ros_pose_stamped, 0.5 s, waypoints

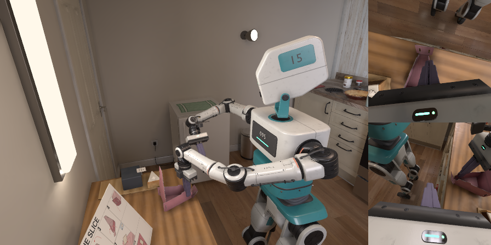R 336 -277 119, -11 70 -71, 99 16 1, 0. L 479 -123 44, -3 -2 -100, -39 92 0, 1. Base. Camera 659 836 846, -18 -91 -38, -98 21 -6
right_pose: {position: {x: 0.3362, y: -0.2772, z: 0.1187}, orientation: {x: -0.599, y: -0.704, z: -0.250, w: 0.288}}
right_gripper: {position: 0.0000}
left_pose: {position: {x: 0.4788, y: -0.1234, z: 0.0436}, orientation: {x: 0.200, y: -0.980, z: 0.005, w: 0.016}}
left_gripper: {position: 0.0011}
base: {forward: 0.0000, left: 0.0000, turn_left: 0.000}

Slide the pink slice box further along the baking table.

right_pose: {position: {x: 0.3362, y: -0.2767, z: 0.1184}, orientation: {x: -0.599, y: -0.704, z: -0.250, w: 0.287}}
right_gripper: {position: 0.0004}
left_pose: {position: {x: 0.4787, y: -0.1232, z: 0.0435}, orientation: {x: 0.200, y: -0.980, z: 0.005, w: 0.015}}
left_gripper: {position: 0.0141}
